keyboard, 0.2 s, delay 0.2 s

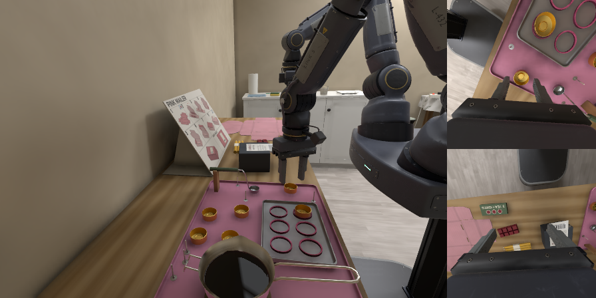R 259 145 905, 0 100 0, -20 0 -98, 110. L 185 310 581, 0 100 0, -97 0 -26, 50. Base. Camera 361, -2 35 94, 100 5 0

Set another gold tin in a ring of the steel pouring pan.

-
